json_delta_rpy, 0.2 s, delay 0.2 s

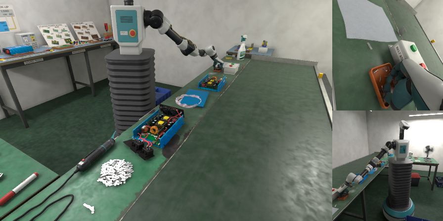R 383 -721 2, -10 1 -99, 27 -96 -4, 0, tips 18 39 106, 19 54 108, 7 44 64, -10 42 58, -21 41 52. Base. Camera -1444 -357 556, 87 6 -48, 7 -100 0

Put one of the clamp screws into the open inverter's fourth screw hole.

{"arm": {"position": {"x": -0.7, "y": 0.7, "z": 6.6}}}
